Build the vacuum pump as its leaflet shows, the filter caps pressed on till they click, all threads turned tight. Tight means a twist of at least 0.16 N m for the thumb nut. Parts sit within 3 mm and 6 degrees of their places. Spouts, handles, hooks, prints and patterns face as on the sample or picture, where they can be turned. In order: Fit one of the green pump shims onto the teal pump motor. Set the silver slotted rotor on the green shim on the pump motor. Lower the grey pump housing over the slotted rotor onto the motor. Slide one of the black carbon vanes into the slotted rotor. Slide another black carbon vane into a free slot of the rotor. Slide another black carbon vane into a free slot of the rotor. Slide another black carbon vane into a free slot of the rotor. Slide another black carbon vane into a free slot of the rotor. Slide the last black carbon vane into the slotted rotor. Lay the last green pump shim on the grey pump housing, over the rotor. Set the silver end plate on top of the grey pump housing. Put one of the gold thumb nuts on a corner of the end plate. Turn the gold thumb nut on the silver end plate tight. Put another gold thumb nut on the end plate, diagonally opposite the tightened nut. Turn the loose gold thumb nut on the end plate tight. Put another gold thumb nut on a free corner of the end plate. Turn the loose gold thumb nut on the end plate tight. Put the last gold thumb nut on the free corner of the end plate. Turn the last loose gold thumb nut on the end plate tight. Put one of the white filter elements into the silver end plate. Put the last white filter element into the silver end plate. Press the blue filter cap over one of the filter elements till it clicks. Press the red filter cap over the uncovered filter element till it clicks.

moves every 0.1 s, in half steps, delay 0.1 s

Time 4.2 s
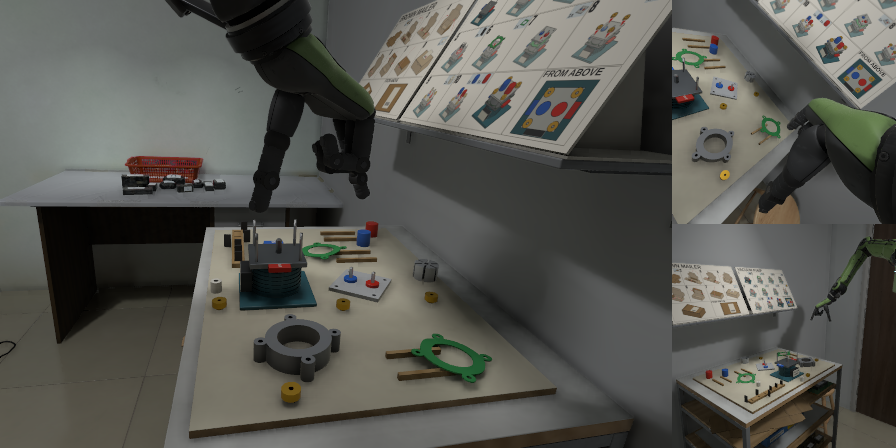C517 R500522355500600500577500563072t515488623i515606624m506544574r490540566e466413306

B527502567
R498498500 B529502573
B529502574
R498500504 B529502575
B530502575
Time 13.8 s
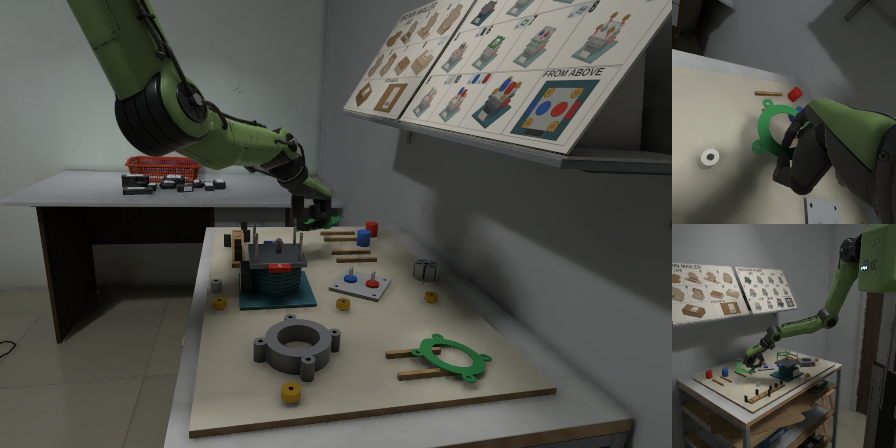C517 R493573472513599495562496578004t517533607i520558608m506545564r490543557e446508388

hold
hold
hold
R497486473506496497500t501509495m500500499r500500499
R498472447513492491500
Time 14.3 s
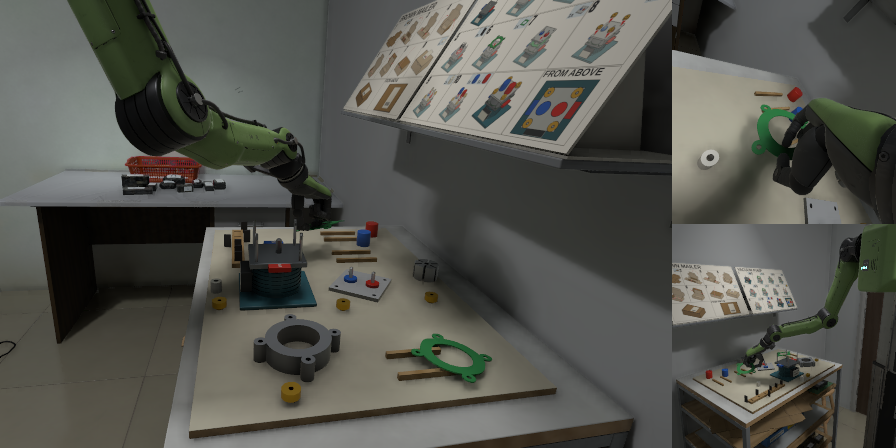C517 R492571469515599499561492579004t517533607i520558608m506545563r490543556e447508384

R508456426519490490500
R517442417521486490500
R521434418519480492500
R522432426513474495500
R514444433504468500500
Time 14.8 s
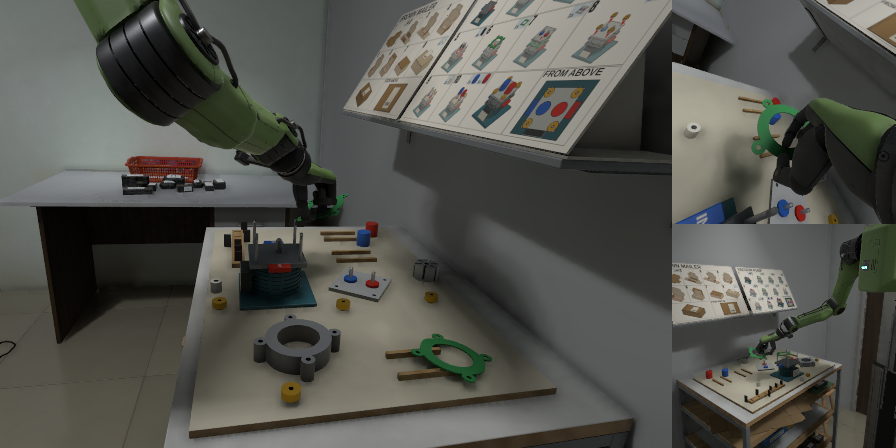C517 R498555448520596517544476586004t517533607i520558608m506545563r490543556e464488354

R503460440497466506500
R488478444491466511500t502509494i500492497
R476492447486466513500
R468502446484468514500
R462506445484470514500
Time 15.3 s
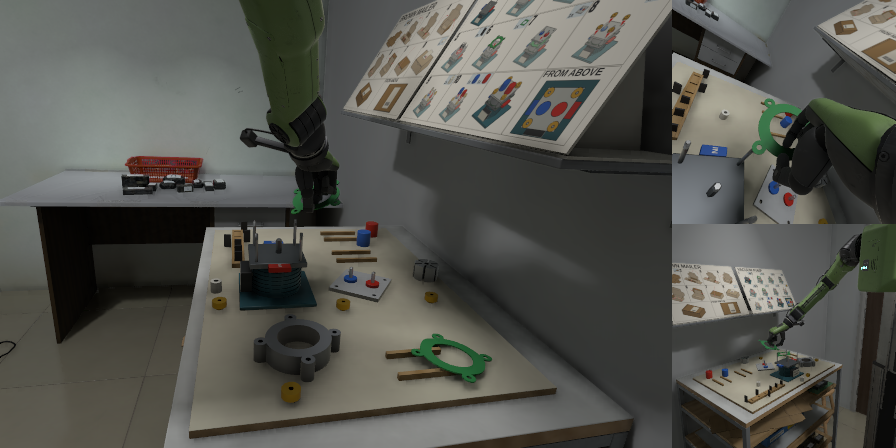C517 R491551433504599511516488598004t518533607i518558609m506545563r490543556e482458350

R458510443484470514500
R456512441486470515500
R460510445490468513500
R467508454497470510500
R481512472502486502500
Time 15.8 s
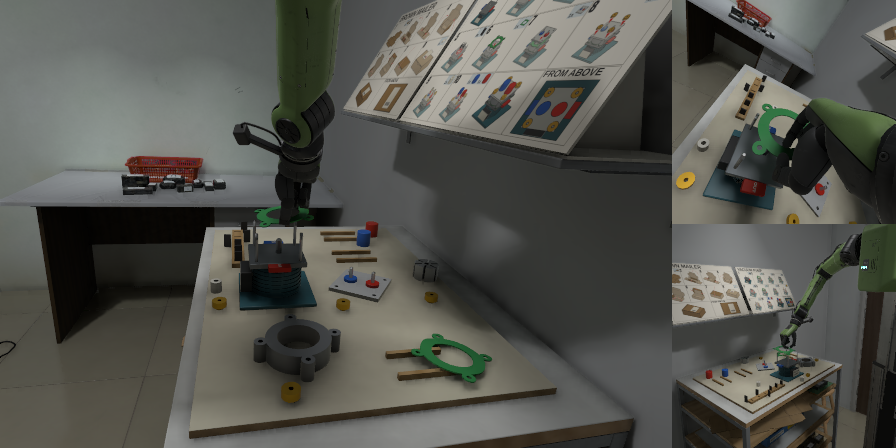C517 R481554420492600503491496600004t518533607i518558609m506545563r490543556e487448353

R493514489504502496500
R498508498502506496500
hold
R500500502
hold
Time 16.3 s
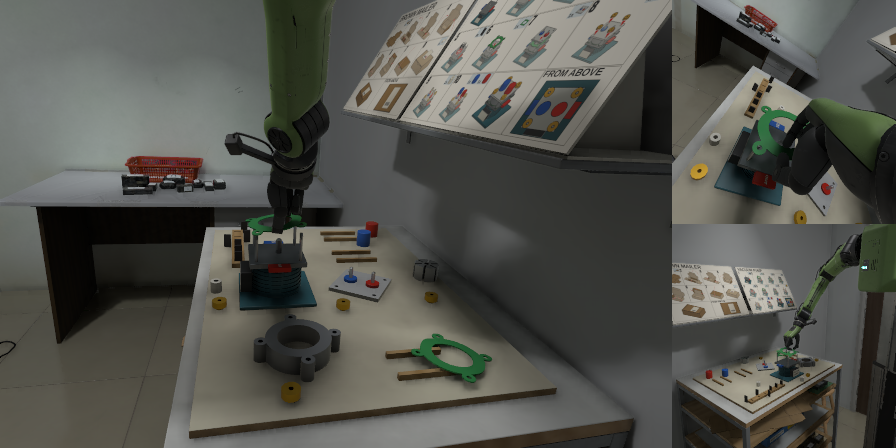C517 R480556418494600505492495600004t518533607i518559609m506545563r490543556e484450350

hold
hold
hold
hold
Ri502491495
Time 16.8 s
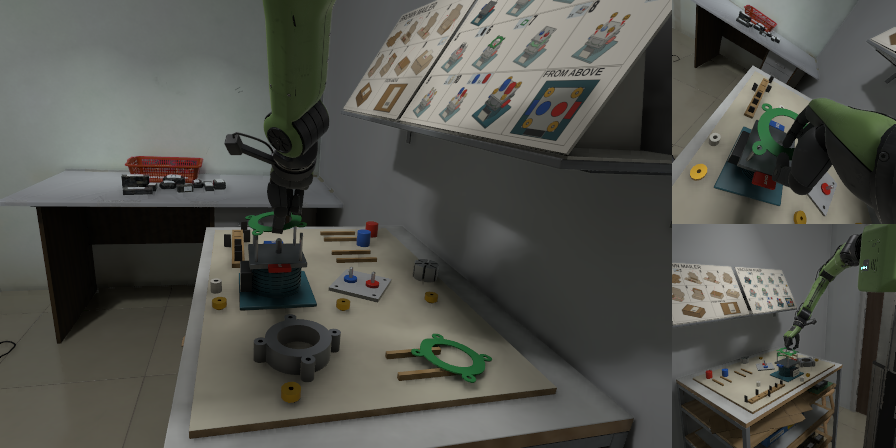C517 R480556418494600505492495600004t518533607i518559609m506545563r490543556e484451350

hold
hold
hold
hold
hold
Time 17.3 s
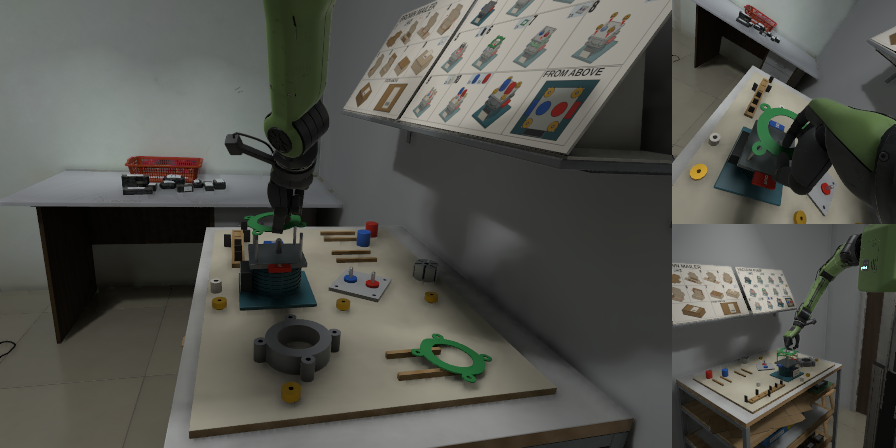C517 R480556418494600505492495600004t518533606i519558609m506545563r490543556e484451350

R500500500500504502500
R500500500500506504500
R500500500500508504500
R500500500498510504500
R500498500498510504500
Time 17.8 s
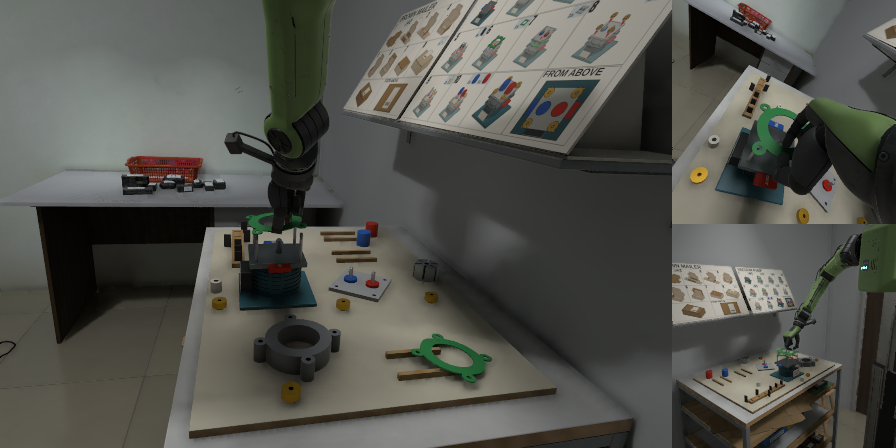C517 R480556418491600504499496600004t518533606i519559609m506545563r490543556e484451350

R498498502499508506500
R498500502499508506500
R500500500498508504500
R500500500498508504500
hold
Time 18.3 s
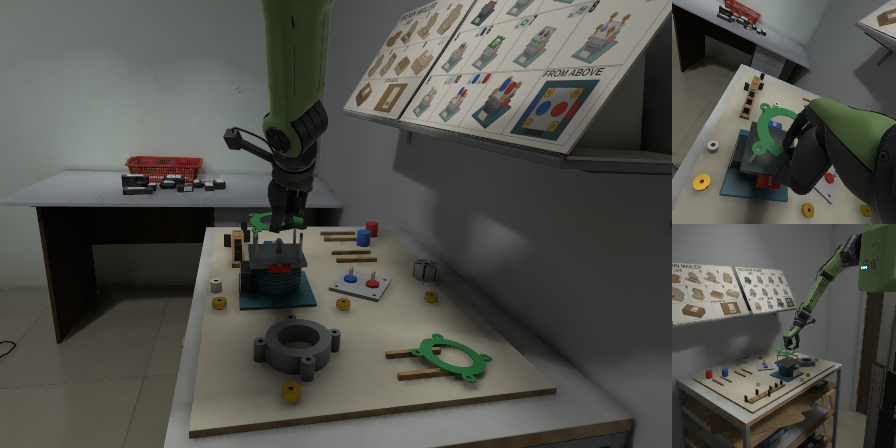C517 R480556418487599503507497600004t518533606i519559609m506545563r490543556e484451350

R500500500500502502500
hold
hold
hold
hold
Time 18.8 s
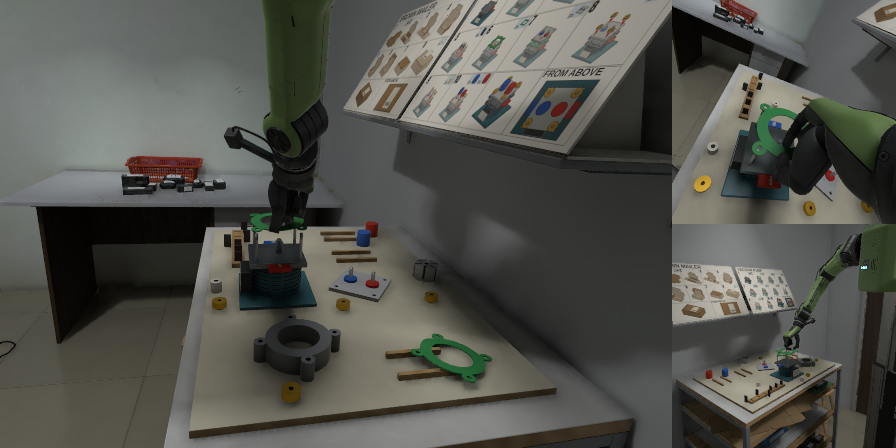C517 R480556418486599503508498600004t518533606i519558609m506545563r490543556e484451350

R498502500
R498504500
R500504502
R500506502
R500508500t500508495i502490494
R500508500
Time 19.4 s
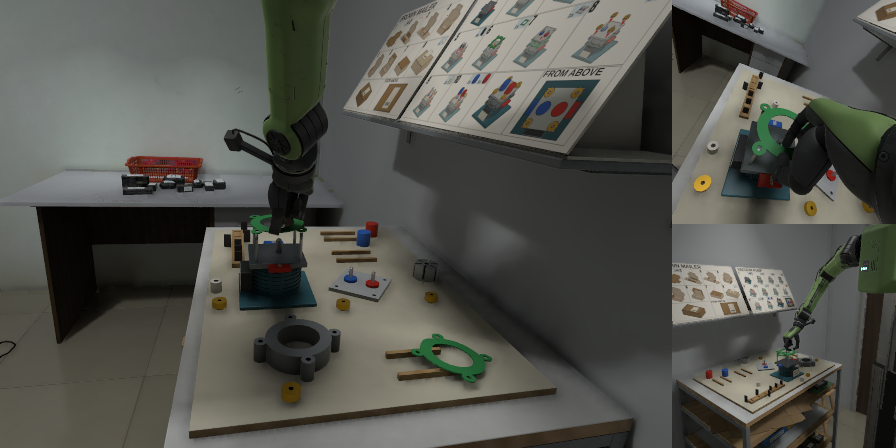C517 R480558418486599503508498600004t518533607i519558609m506545563r490543556e484452350

R500508500
R500508500
R498508500t501505499i500494498
R498510500t500502501i499497499
R500510500t500500502i500498500
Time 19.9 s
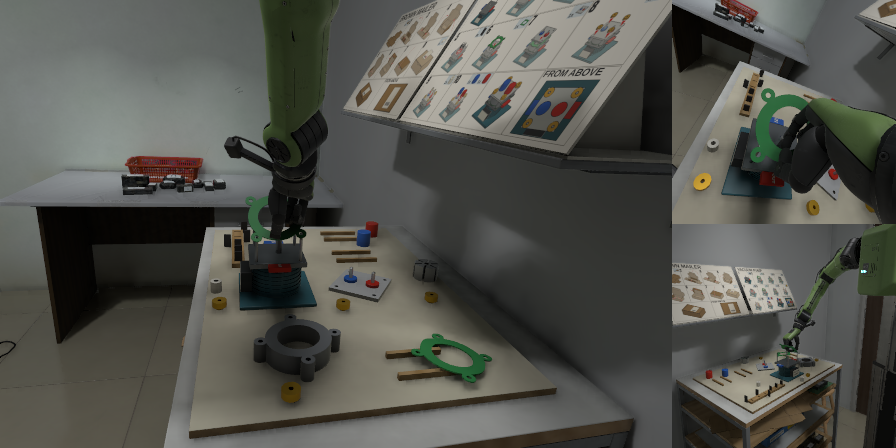C517 R480560418486599503508498600000t518539603i520552607m506545563r490543556e484455350

R500508500m500500501r500500501
R500506502t500500502i500497499m500500502
R500506502t500501501i500496498
R500506500t501502500i501495497
R500504500t500501501i501496498r500499501
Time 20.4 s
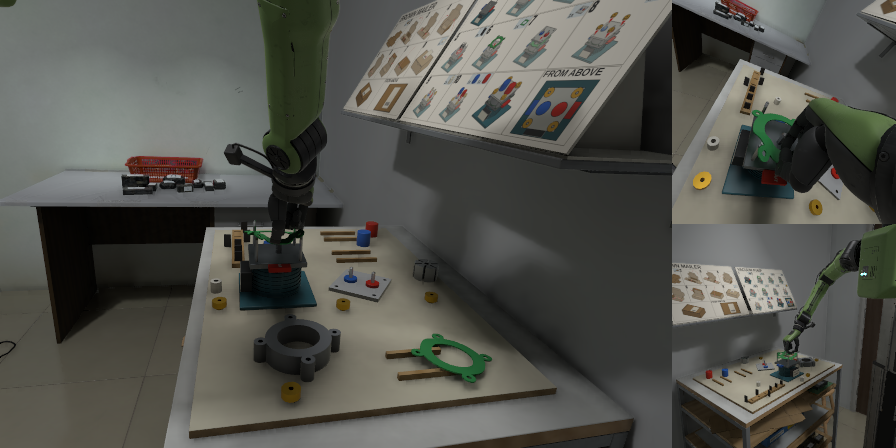C517 R480562418486599503508498600000t518540604i519552608m506545564r490543557e484457350

Rm500500502r500499502
R500502500t500502500
Ri501496497r500500502
Rm500499501
Rm500499501
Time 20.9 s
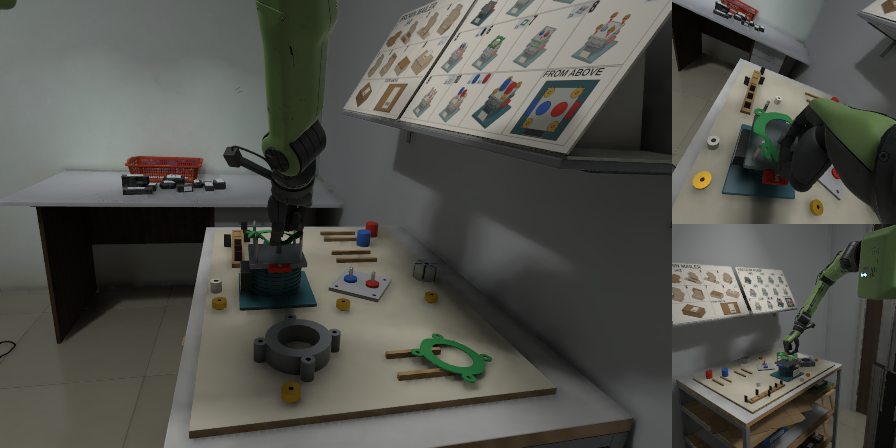C517 R480562418487599504508497600000t518540604i520552609m506544567r490542559e484457350

Rm500500501
Rm500500501r500500502
R500494498m500500501e500492500
R500480498m500500501e500478500
R500466500e500464500
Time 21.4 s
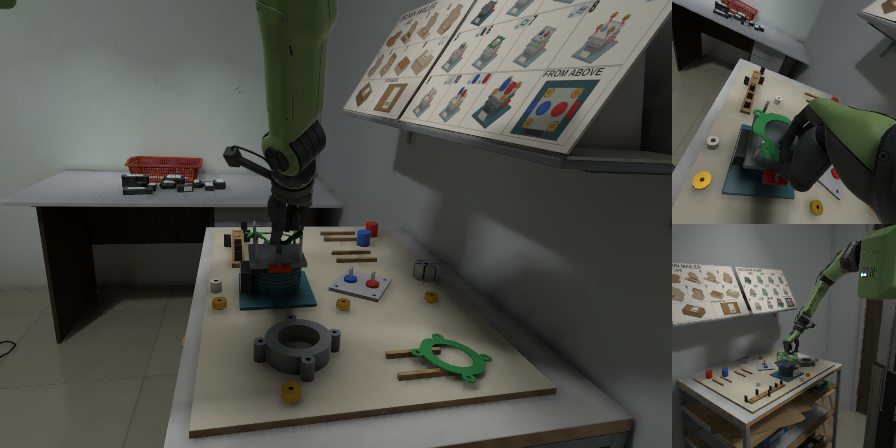C517 R480562418487599504508497600000t518540604i520552608m506544568r490541561e484455350

R498460500t500502500i500495497e500460500
R498468500t500503499m500500499r500500499e500468500
Ri501494496e500486500
R500498500t501504499i501493496m500500498r500500498
Rt501505498i501493495
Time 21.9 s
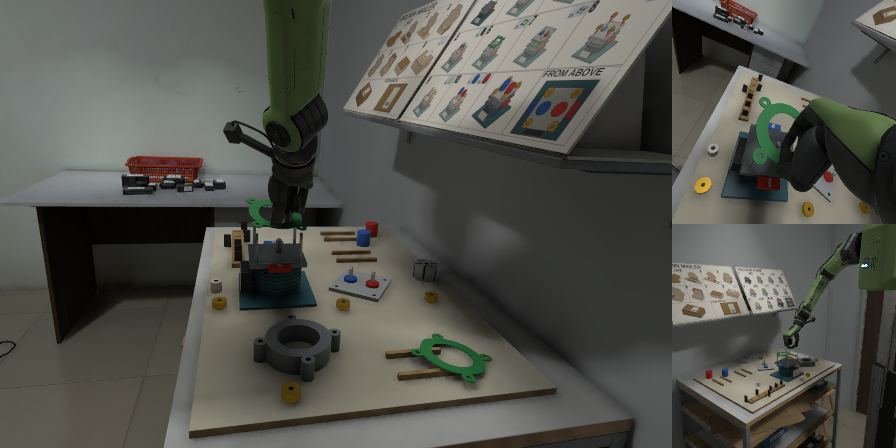C517 R480554418486599503508498600000t517541604i520551608m506544567r490542560e484449350

Rt501506498i501492495m500500498r500501498
Ri502492494m500501498
Rt501507497i501491494r500501498
R498500502498502496500t501509496m500501498
R500500502499504494500
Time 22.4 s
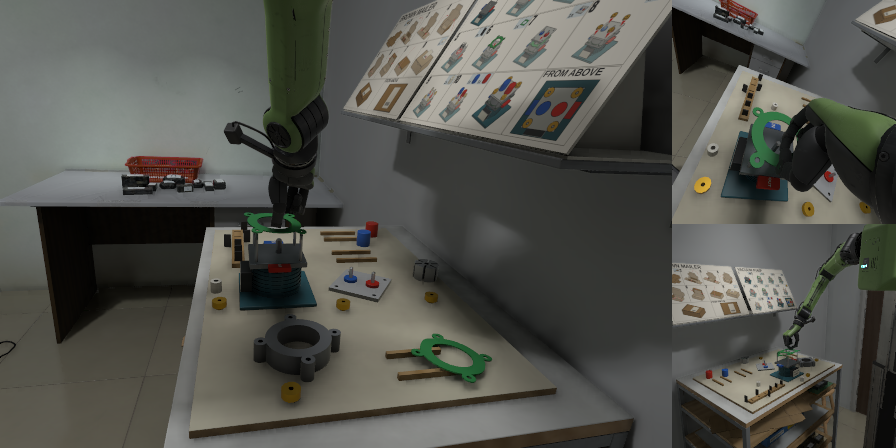C517 R480555418487599503508498600000t517540605i519550608m506545564r490543557e484449350

R500500502r500500499
R500500500500500498500i502492494m500500499
hold
Rt502508496
Rt501502499i501497498m500501498r500501498
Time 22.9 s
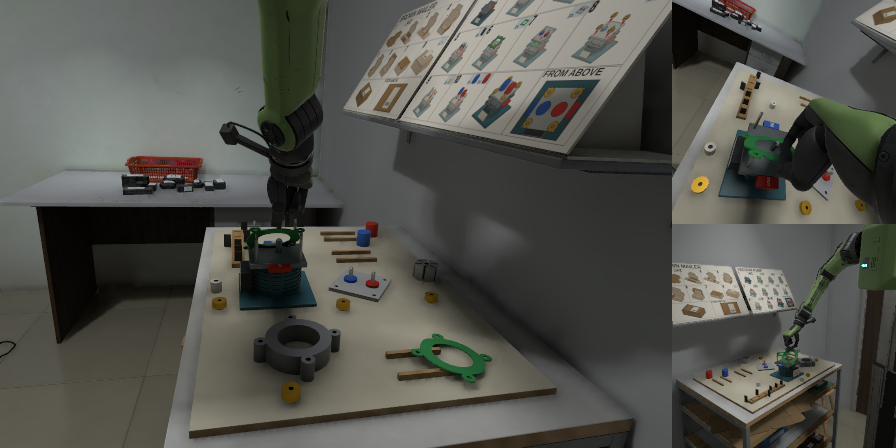C517 R480555419490599503509498600000t517541606i519550608m506545563r490543556e484450349

Rt501500500i501500499m500499500r500501500
Rm500499503r500499502
Rm500499504r500498504
Rt500498500i500501499m500500504r500498504
Rt500491501i499509500m500499505r500499505
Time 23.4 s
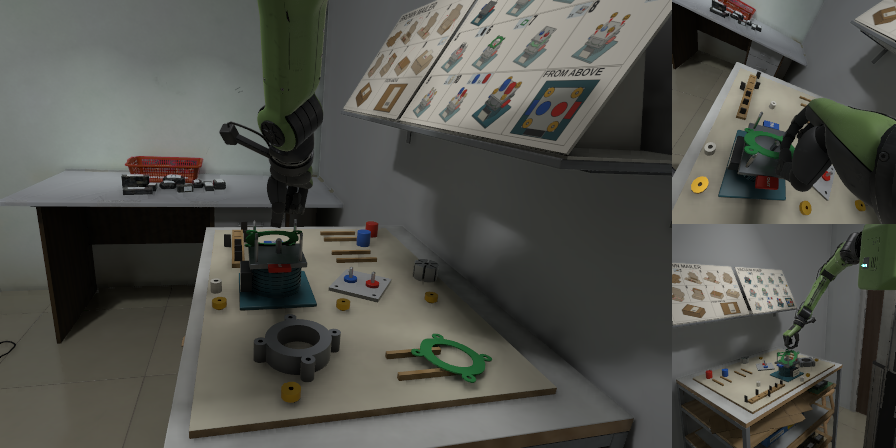C517 R480555419490599503509498600000t517540606i520552608m506544565r490542558e484450349

Rt500486501i498516500m500500506r500499506
Rt500486501i497516500m500500506r500499506
Ri498509500m500500505
Rt500497500
hold
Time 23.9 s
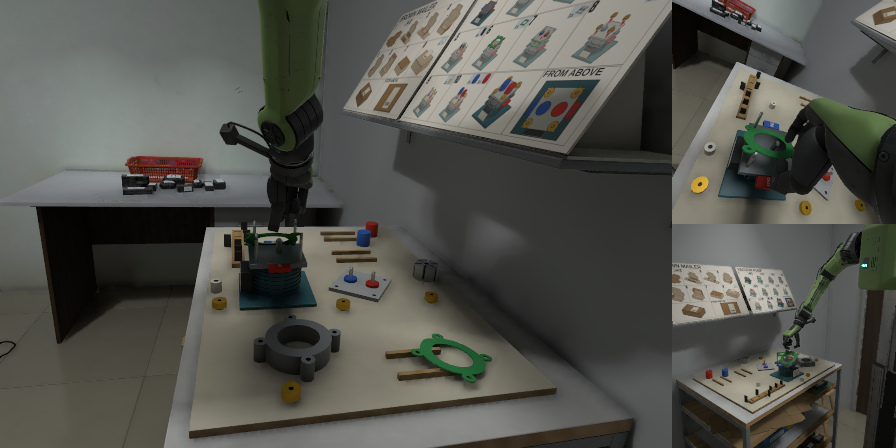C517 R480555419490599503509498600018t517524607i517569608m506544574r490540566e484450349

Rt500501500
Ri500499500
hold
hold
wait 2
R500490500496494504500
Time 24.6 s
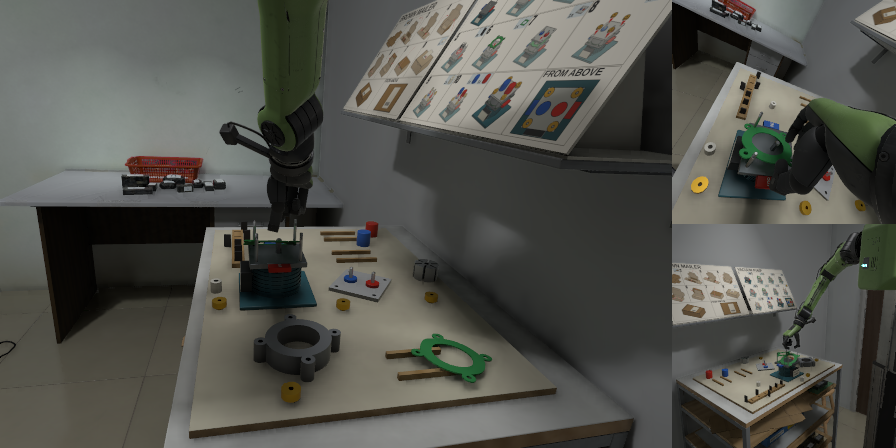C517 R480555419490599503509498600016t517525607i517569608m506544574r490540566e484450349

R500484502489490507500
R500488504486502502500
R501494506484518496500
R502496502485526490500
R504494498487528488500
